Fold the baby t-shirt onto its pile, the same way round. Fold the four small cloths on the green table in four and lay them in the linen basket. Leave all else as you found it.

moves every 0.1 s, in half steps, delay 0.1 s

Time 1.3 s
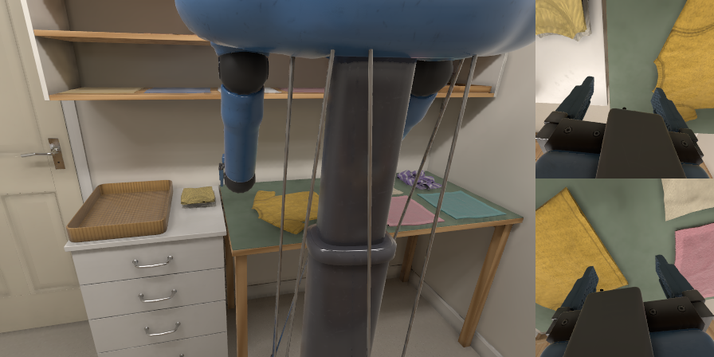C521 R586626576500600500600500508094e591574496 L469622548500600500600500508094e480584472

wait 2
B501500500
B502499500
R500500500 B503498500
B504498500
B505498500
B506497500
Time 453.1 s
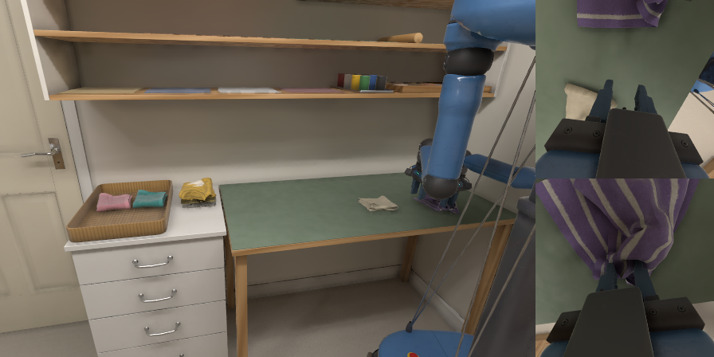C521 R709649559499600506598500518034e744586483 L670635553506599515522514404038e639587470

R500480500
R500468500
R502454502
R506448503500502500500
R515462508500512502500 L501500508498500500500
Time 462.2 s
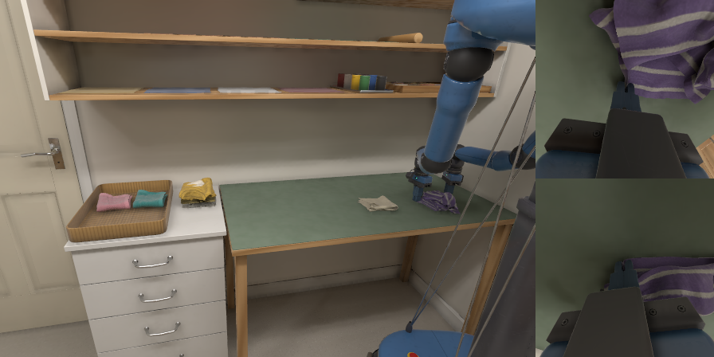C521 R728653589500600497487497401003e742576514 L685653581501600498531498405003e655580510

hold
hold
R499504496500500500495 L499504496498500500495
hold
L501504496
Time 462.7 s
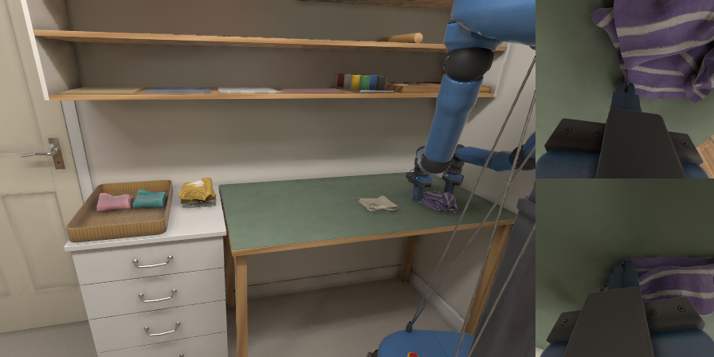C521 R728653589500600498487498401004e742577514 L685653581501600498531498405002e655580510

hold
L499504496500500500500
hold
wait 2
L499502496
R502498498 L500498498
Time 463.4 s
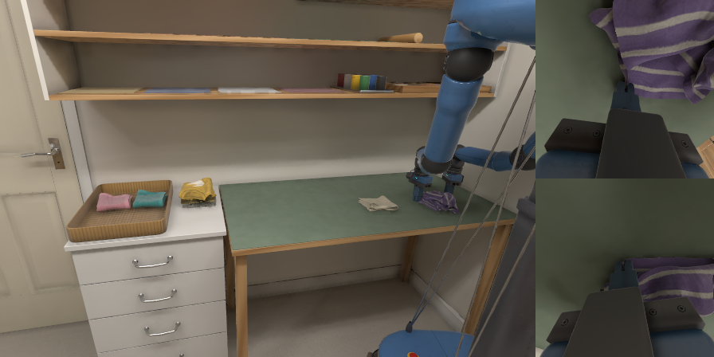C521 R728653589500600498487498401002e742577514 L685653581501600498532498405002e655580509

R502492500 L498492500
R503488504 L496486503
R503484506500498500500 L496484503
R505480505502494500500 L495482505502502502500
R507478507502490500500 L491480507502506502500
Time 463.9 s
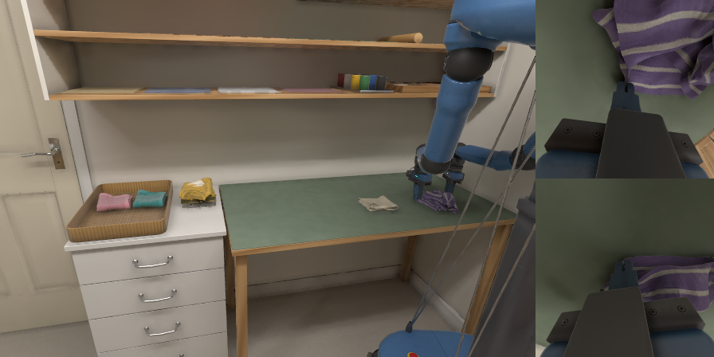C521 R729650590500600498489498401002e742577513 L685650581501600498531498405002e655580509

R511478509502486500500 L489478508502508502500
R512478512504486501500 L489478508502506502500
R507486507 L492486503
L498496502
L500500500
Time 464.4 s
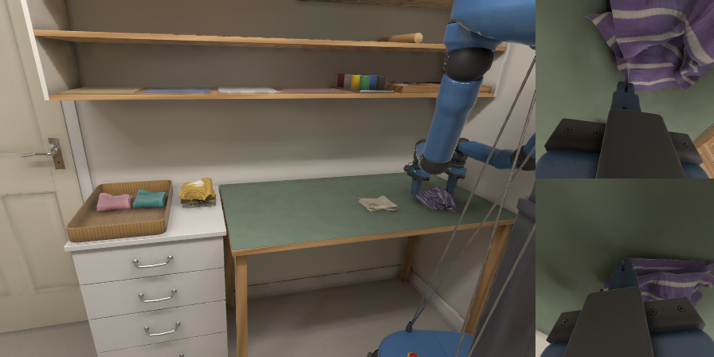C521 R731646592499600500497500400002e743577513 L682646583500600500527500404002e654580509

hold
R500500500
hold
hold
L500500498
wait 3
R502490502504496499500 L498490500506502499500
R505480505510494501500 L494478503510504501500
R505468507516492502500 L491468505515504504500
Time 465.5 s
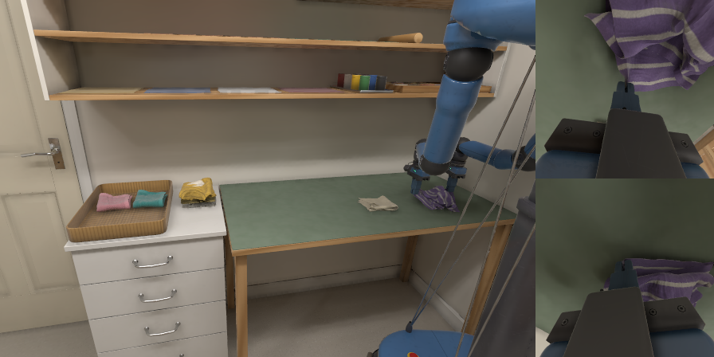C521 R731644593499600504500504400002e743578511 L682644583500600504525504403002e653581506

R507458509521490503500 L489460508519504505500
R507454509521490503500 L489456506521504505500
R507456507521490503500 L489454506523504505500
R507456507523490503500 L489456506521504505500
R505454509523492503500 L491456505521504505500
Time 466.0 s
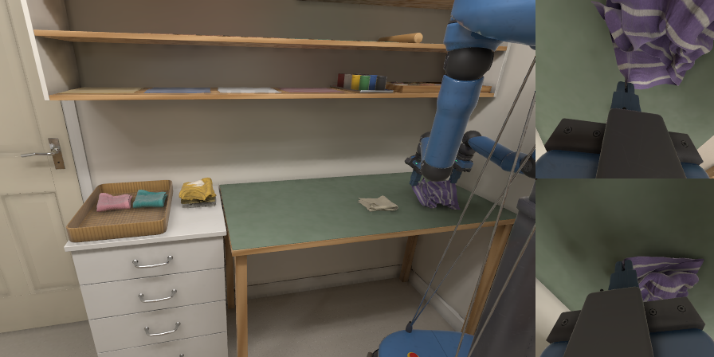C521 R733631595495597523509524403002e745582502 L679632585496597523521523405002e651584498

R505454507522494501500 L493456505523502505500
R505456505522494501500 L493456505523502507500
R505454505523494503500 L494454503523502507500
R505454505523496503500 L494452503523502505500
R505456505525496503500 L494454503523502505500
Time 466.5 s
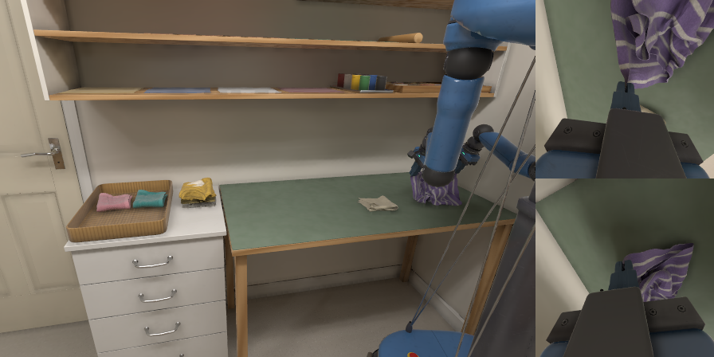C521 R735619597492590543513544411002e747585494 L677619586492590544517545412002e648586491

R503454506525494503500 L494454503523502505500
R503454504523496503500 L496456503521502505500
R501454504521498503500 L499454504521500505500
R501456504519498503500 L499454504521500505500
R501454506519500503500 L497454505519500505500
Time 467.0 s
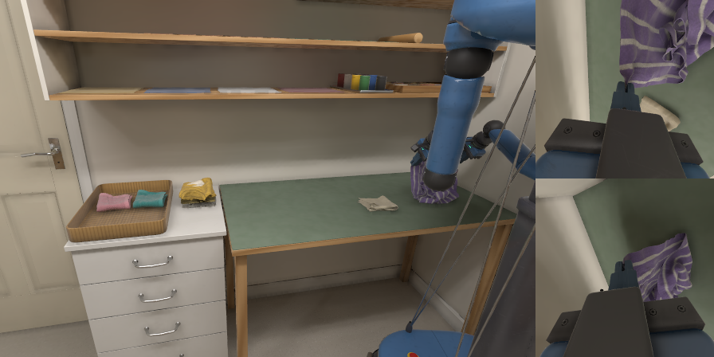C521 R735607598489580560515561422002e748586488 L676607587489579560515561422002e647587486

R501454504521500503500 L499454504519500503500
R501454504521500505500 L498454502519500503500
R501454504519500505500 L496454503519500503500
R501454504519500503500 L499454504521500503500
R501454504519500503500 L499454504521500505500
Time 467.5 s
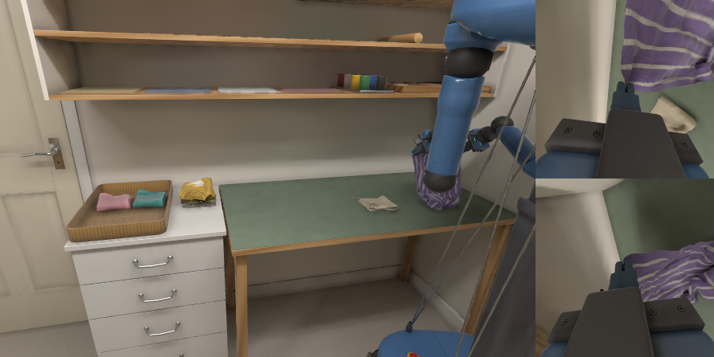C521 R735593599486565574512576436002e748587482 L675593588487565574512576436002e645587482

R501454504519500503500 L499454504519500505500
R499454504521500503500 L499454504519500503500
R499454506521500505500 L499454504521500503500
R499454506519500505500 L499454504521500503500
R499454506519500503500 L499454506519500503500
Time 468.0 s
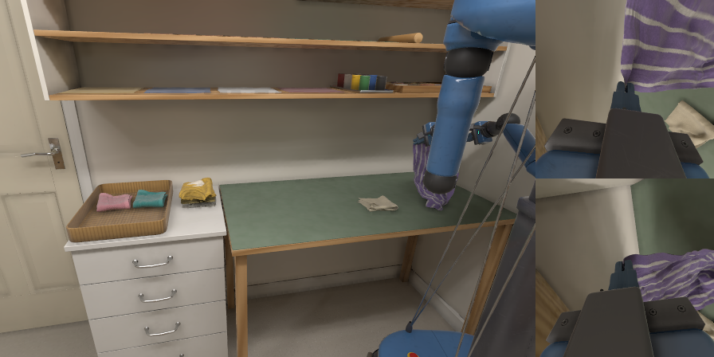C521 R735580600484550585509587451002e749587479 L675580589484550585509587451002e644587480

R499454506519500503500 L499454506519500503500
R499456506519500503500 L499454506521500505500
R499458506519500503500 L499460506519500503500
R499464504517500504500 L499466506514500502500
R499474504512500502500 L499472504510500503500
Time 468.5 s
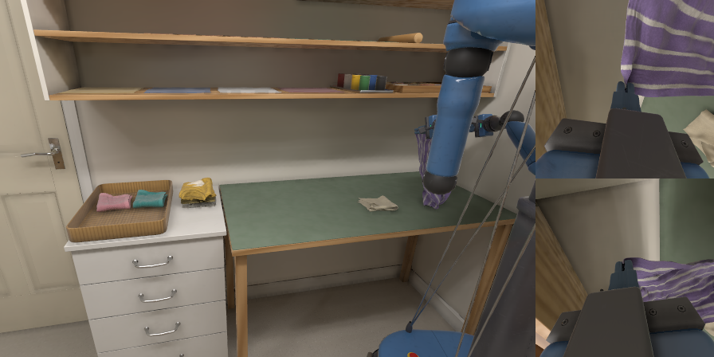C521 R735569602483536592507593465002e749587478 L675570591483535592507593465002e644587480

R500482502508500501500 L498480502508500503500
R500490502504500501500
L500498500
hold
hold
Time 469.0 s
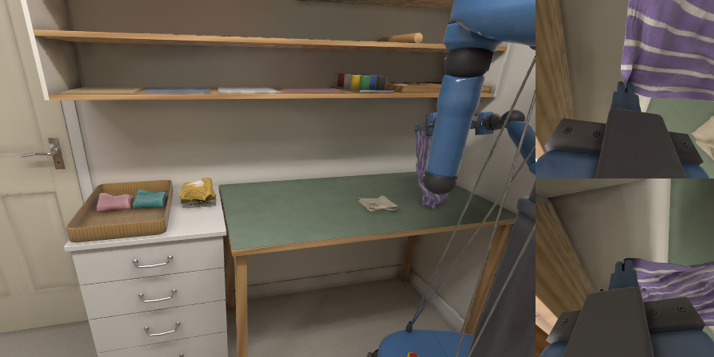C521 R735566603482531593506595470002e749587478 L674566591483531594505595470002e644587480

hold
hold
R500496498 L500498500
R500486498e500488500 L500488500e500488500
R500470500e500470500 L500470500e500470498
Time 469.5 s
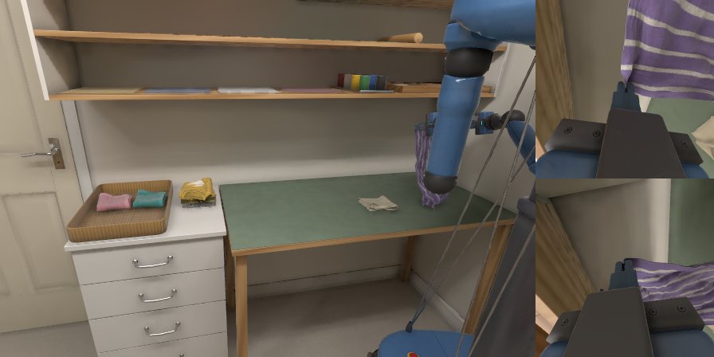C521 R735565602482531593506595470002e749586478 L674565591483531594505595470002e644586480

R500458500e500458502 L500456498e500458500
R500450498e499458504 L500448498e503458504
R500450498e499460506 L500450500e503460504
R500458500e500460502 L500458500e500460500
R500462500e500460498 L500462500e498460498
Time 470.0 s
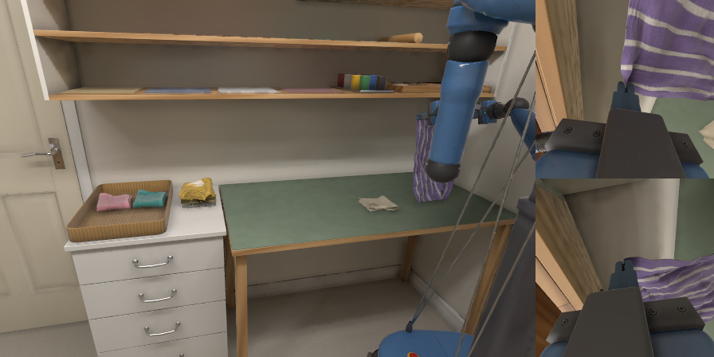C521 R735553602482531593506595470002e749577479 L674553591483531594505595470002e645577481

R500468500e499460496 L500466500e497460496
R500478500e501466492 L500478500e495466495
hold
hold
hold
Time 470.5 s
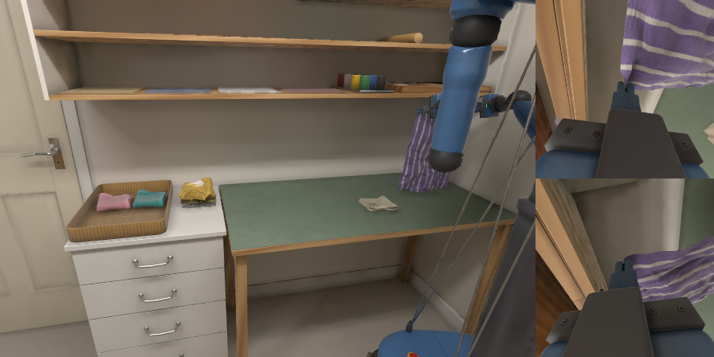C521 R735548602482531593506595470002e749568478 L674548591483531594505595470002e644568480

hold
hold
hold
hold
hold
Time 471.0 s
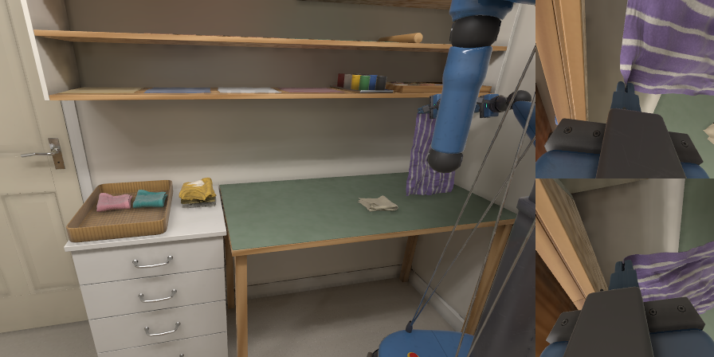C521 R735548603482531593506595470002e749568478 L674548591483531594505595470002e644568480

hold
hold
hold
hold
hold
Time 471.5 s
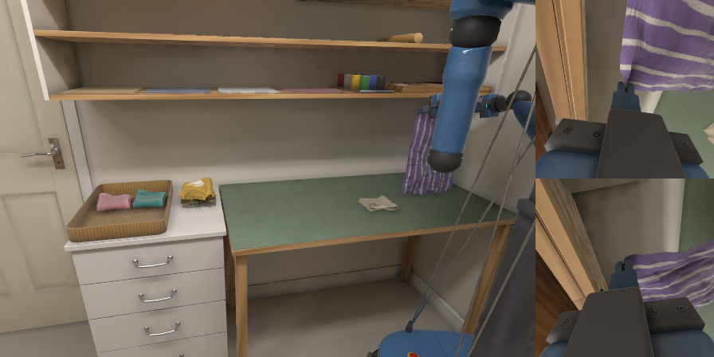C521 R735547603482531593506595470002e749568478 L674548591483531594505595470002e644568480

hold
hold
hold
hold
hold
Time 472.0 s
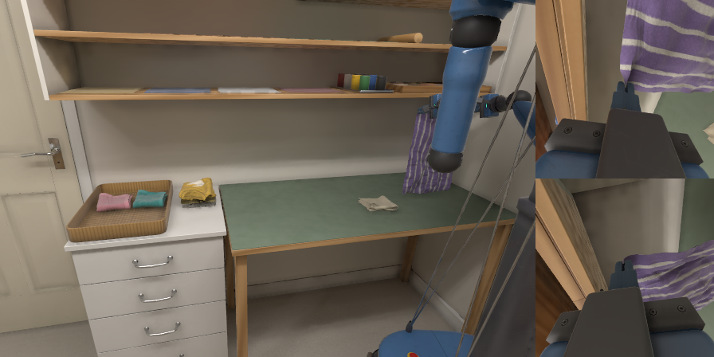C521 R735547603482531593506595470002e749568478 L674547591483531594505595470002e644568480

hold
hold
hold
hold
hold
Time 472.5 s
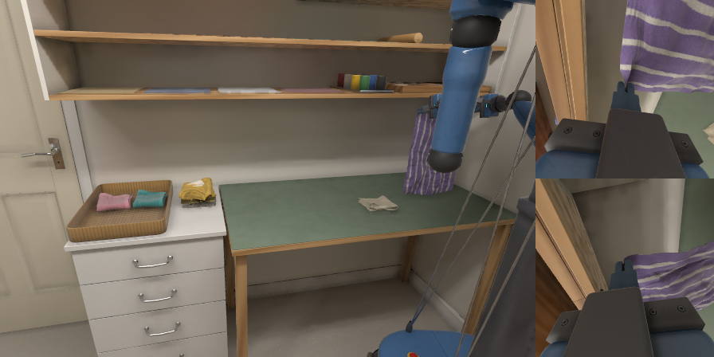C521 R735547603482531593506595470002e749568478 L674547591483531594505595470002e644568480

hold
hold
hold
hold
hold
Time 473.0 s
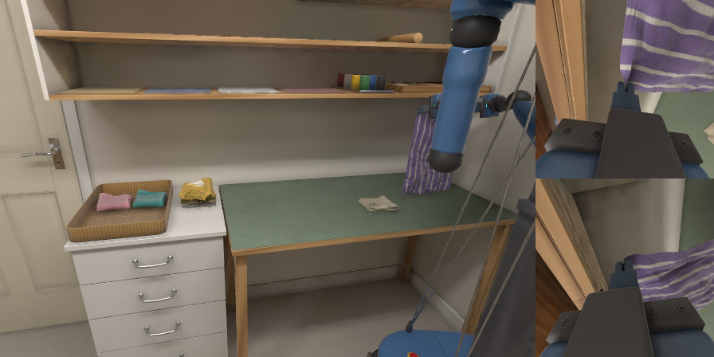C521 R735547603482531593506595470002e749568478 L674547591483531594505595470002e644568480

R497504508 L499502508502500500500
R494506517502500500500 L496506517504500499500
R495508521504500501500 L497508519504500501500
R497510519504500501500 L496508517504500501500
R498508512504502501500 L498508514
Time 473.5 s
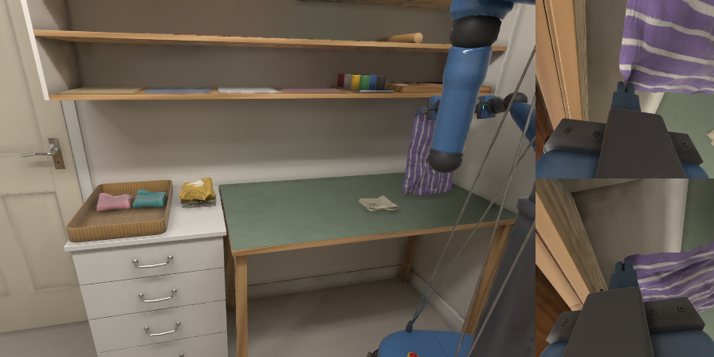C521 R734550607482529594505596472002e749568480 L674549595483528594505596472002e644568480

R497506508 L499508510504500499500
R499508506504500499500 L499508504
R501508504 L498508502504498501500
R500510500 L500510500502498500500
R501510496498500500500 L501510496498500500500
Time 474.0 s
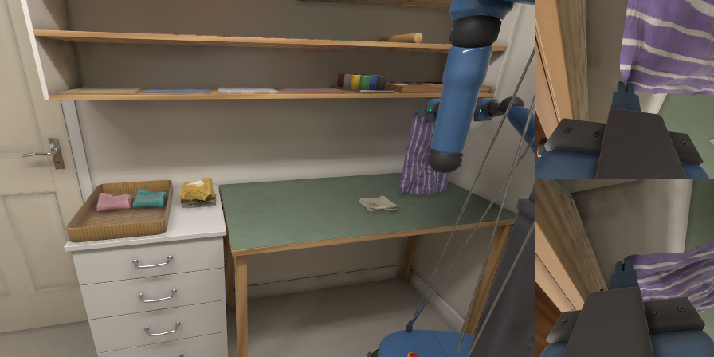C521 R734552608483526595505596474002e749568479 L674552597482526595505597475002e644568480

R501510494 L501510494
R501510492498500500500 L501510492498500498500
R501510490496500499500 L503510490496500499500
R502508488 L503508490
R502508486496500499500 L502508488496500499500
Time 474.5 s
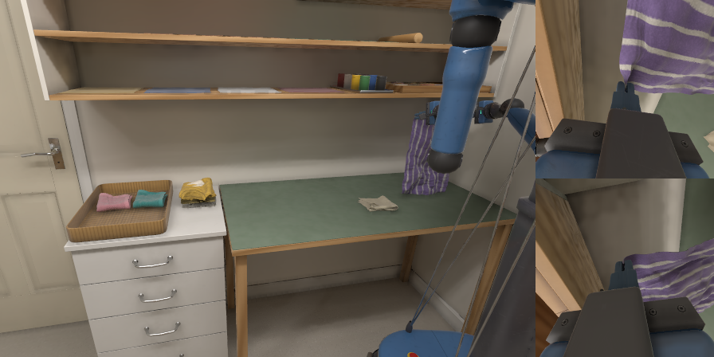C521 R734555606483529594505596471002e749568477 L674555595482529594505596472002e643568479

R504506485494500499500 L504506483494500499500
R503506481492500499500 L503506481492500499500
R505506477492500499500 L503506479492500499500
R505506477494500499500 L505506477494500499500
R505506477494500499500 L505506475494500499500
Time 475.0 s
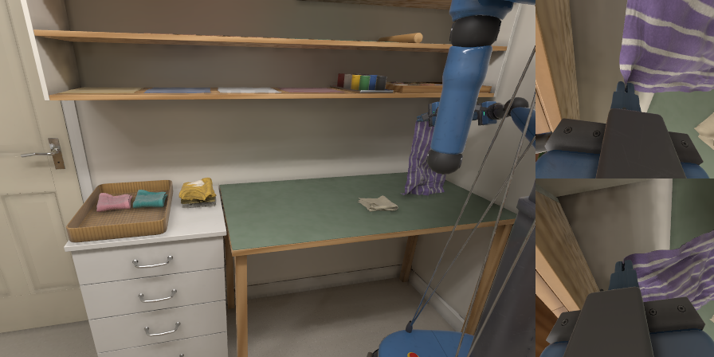C521 R735557601483535592506594465002e749568475 L675557590483535592506594466002e642568477

R503506477492500499500 L505506477492500497500
R503506479492500497500 L505508479490500497500
R503510481492500497500 L503508481492500499500
R505510481490500499500 L503508481492500499500
R505510479490500499500 L503510479490500497500
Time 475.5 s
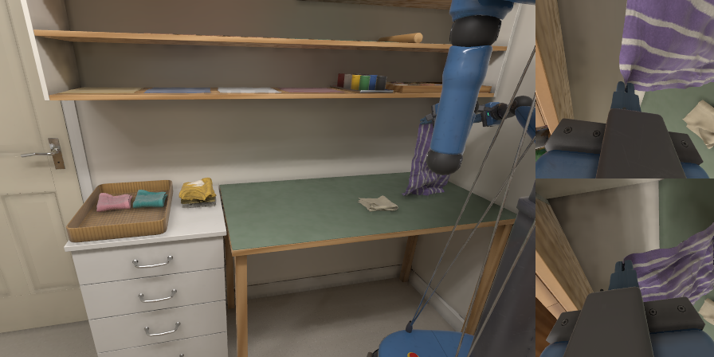C521 R736559595484543589508590457002e749568471 L676559583483543589508590458002e641568475

R503510479492500497500 L505512479490500497500
R503510479492500497500 L505512479492500497500
R505512479490500497500 L505512479490500497500
R505516479490500497500 L503514479490500497500
R503516479490500497500 L503516479490500497500
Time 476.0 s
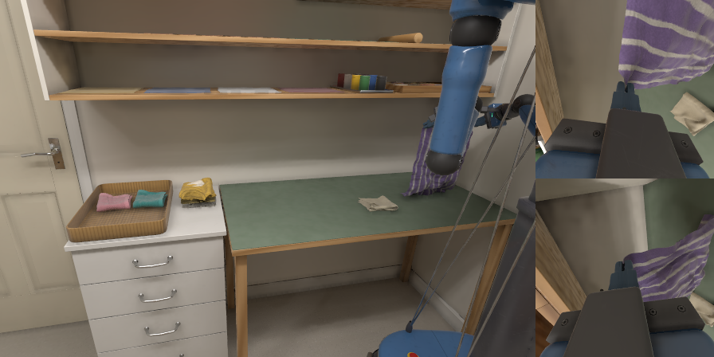C521 R737562590485551585509586450002e749568469 L677562578484551585510586450002e640568475

R503516479490500499500 L503518479490500497500
R505518479488500500500 L505518479490500499500
R505520479488500498500 L505518479488500500500
R503520479488500498500 L503520481488500498500
R503522479488500498500 L503522481487500496500
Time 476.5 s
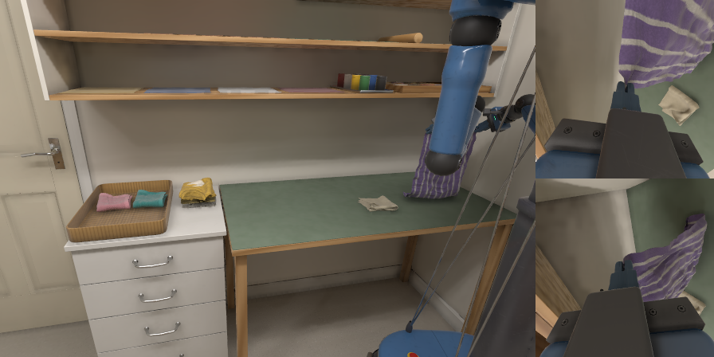C521 R738567584485560579511580441002e749568466 L678567572485559579511580441002e639568474

R503524481490500497500 L503524479488500498500
R505524481490500497500 L505524479488500498500
R505524479488500498500 L505524481490500497500
R502514488 L502516488494500499500
hold
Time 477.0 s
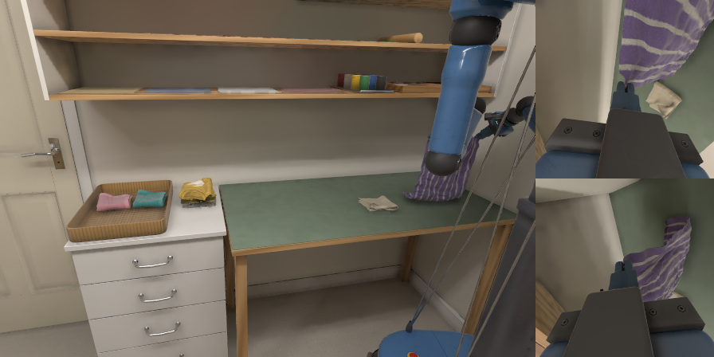C521 R739574578487568572512573433002e749568464 L679574567486568572513574433002e638568473

hold
hold
hold
hold
L500498500
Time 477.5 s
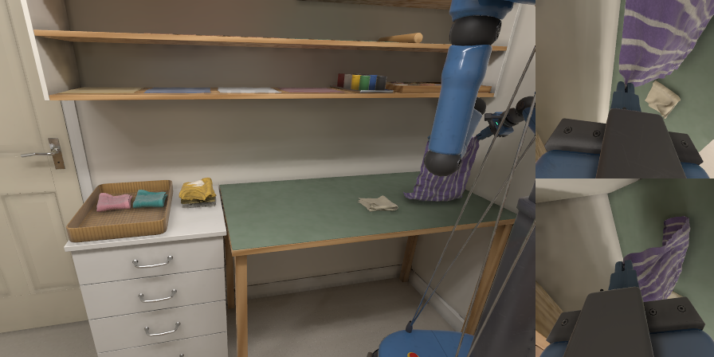C521 R739574578487568572512573433002e749568464 L679574567486568572513573433002e638568472

hold
hold
hold
hold
hold
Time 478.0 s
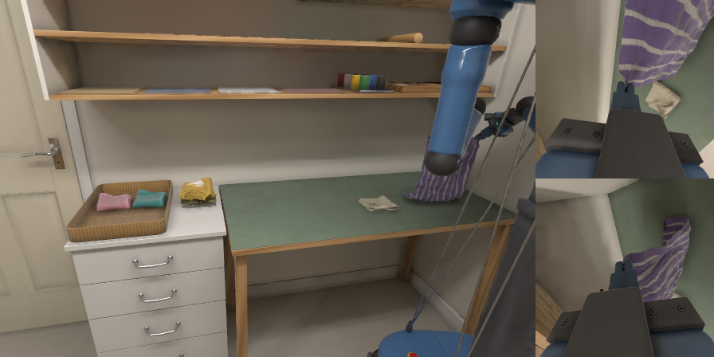C521 R739574578487568572512573433002e749568464 L679574567486568572513573433002e638568472

hold
hold
hold
R502510486496500499500 L502510488496500499500
R504522473492500497500 L506522473492500497500
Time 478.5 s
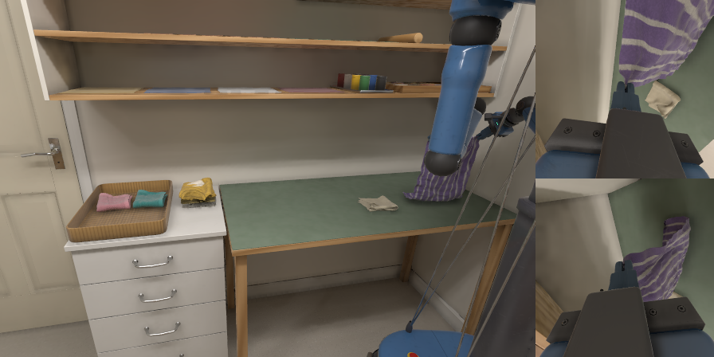C521 R740575577487569571512572432002e749568463 L679575566487569571513572432002e637568472

R506524469492500497500 L506524469492500497500
R506524469492500499500 L506524469492500499500
R506524471490500499500 L506524471490500499500
R506524471490500497500 L506524473490500497500
R506524473492500497500 L507524475490500497500
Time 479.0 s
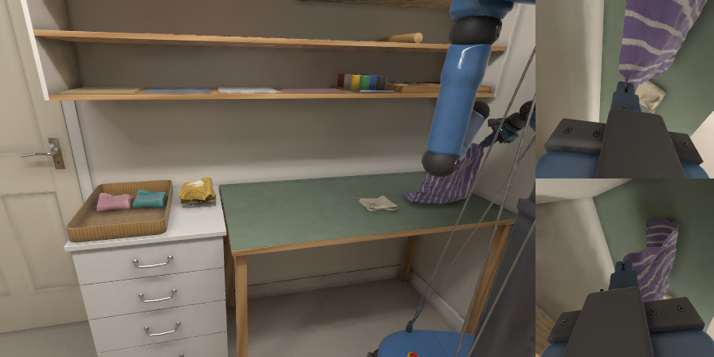C521 R741582569488575565513566426002e749567457 L681582558488575565514566426002e634568470

R505524475492500497500 L505524475490500497500
R505524477490500497500 L505524475492500497500
R505522477490500499500 L505522475492500499500
R505522477492500499500 L505522477492500499500
R505522477492500499500 L505522479492500497500
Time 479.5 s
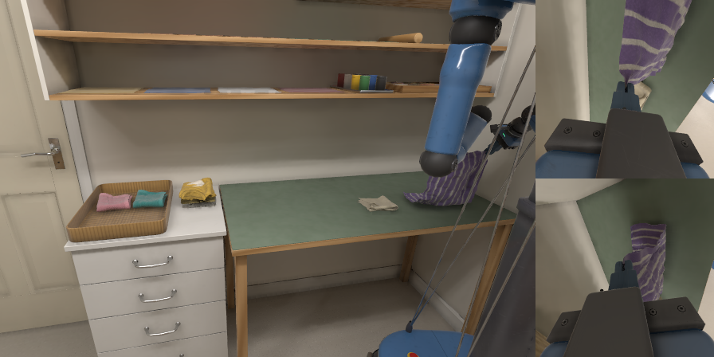C521 R742588562489581558515559421002e749566452 L682588551489580559515560421002e632568468

R505522479492500497500 L503522479492500497500
R503520481492500497500 L503522479492500499500
R503520481492500499500 L503522481492500499500
R503522479492500499500 L503520481492500497500
R503522481492500499500 L503520481492500497500
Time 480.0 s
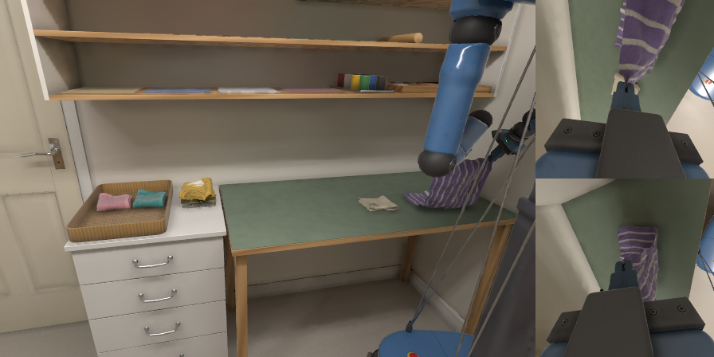C521 R743594557490585552515553416002e749565449 L683594546490585552516553417002e630567467

R504520483492500499500 L504520483492500499500
R504520483492500497500 L504520485492500499500
R502518486494500497500 L504518485492500499500
R501510492496500499500 L501512492
hold
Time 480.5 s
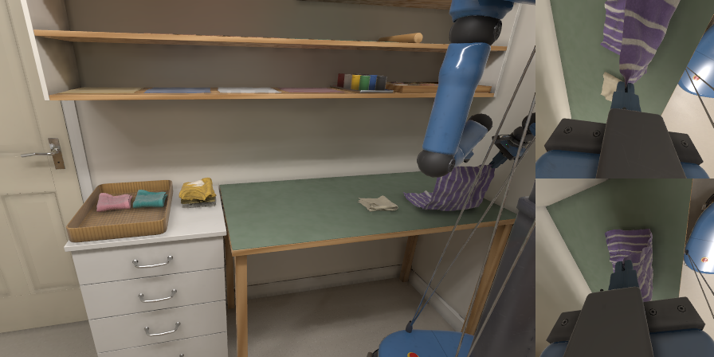C521 R744599553492588547516547413002e749565448 L684599542491588547516547414002e629567466

hold
R500500500
hold
hold
hold
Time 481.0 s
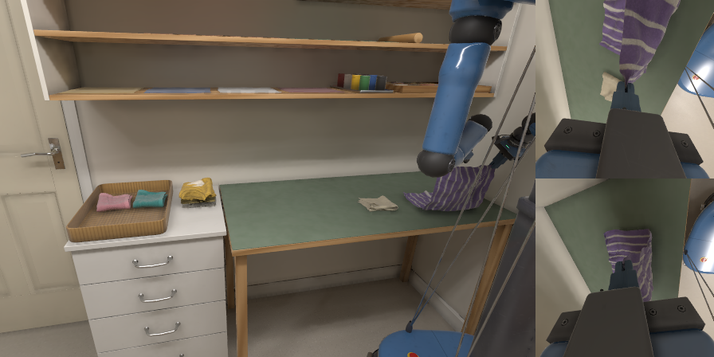C521 R744599553492588546516547413002e749565448 L684599542491588546516547413002e629567466

hold
hold
hold
hold
R502512486498500502500 L501512492498502498500
R504524473495502505500 L502524484495504497500
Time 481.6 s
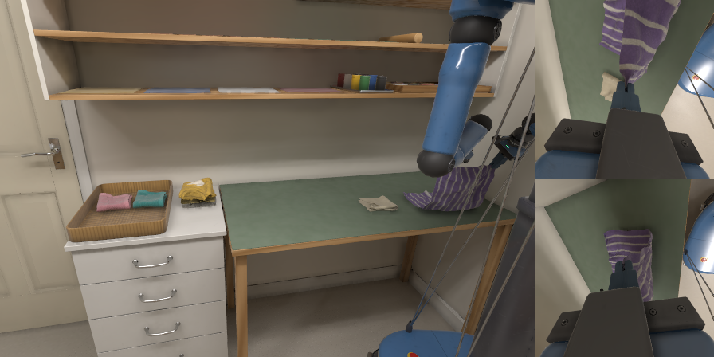C521 R744600552491589546516546413002e749565446 L684601541492588546516547413002e628567466

R504526473495502505500 L502526484497504494500
R503524479494502503500 L502524488497504494500
R502524486 L501524494
R501524492496500503500 L500524500497502496500
R501522496497500505500 L500522500497502496500
